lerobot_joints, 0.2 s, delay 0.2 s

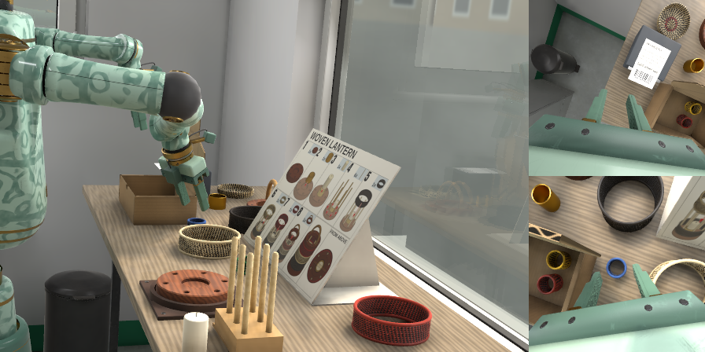R joints 93 18 -109 103 78 -71 86, 485 -1 74, 38 20 -90, 51 -86 2, 55. L joints 107 86 -101 115 109 -94 70, 425 447 181, 24 5 -97, 20 -98 0, 35. Torso joints 361. Base. Camera 53 -1768 535, 31 93 -21, 95 -30 8
{"right_j1.pos": 93.0, "right_j2.pos": 18.2, "right_j3.pos": -108.6, "right_j4.pos": 103.0, "right_j5.pos": 77.5, "right_j6.pos": -70.8, "right_j7.pos": 85.6, "right_grip.pos": 50, "left_j1.pos": 106.9, "left_j2.pos": 85.8, "left_j3.pos": -101.1, "left_j4.pos": 115.1, "left_j5.pos": 109.2, "left_j6.pos": -94.2, "left_j7.pos": 70.1, "left_grip.pos": 32, "t1.pos": 361.2, "forward.pos": 0.0, "left.pos": 0.0, "turn_left.pos": 0.0}

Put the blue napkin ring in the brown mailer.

{"right_j1.pos": 90.2, "right_j2.pos": 16.7, "right_j3.pos": -109.1, "right_j4.pos": 99.8, "right_j5.pos": 75.0, "right_j6.pos": -69.3, "right_j7.pos": 84.9, "right_grip.pos": 65, "left_j1.pos": 106.9, "left_j2.pos": 85.7, "left_j3.pos": -101.2, "left_j4.pos": 115.0, "left_j5.pos": 109.2, "left_j6.pos": -94.2, "left_j7.pos": 70.0, "left_grip.pos": 32, "t1.pos": 361.2, "forward.pos": 0.0, "left.pos": -0.1, "turn_left.pos": 0.0}
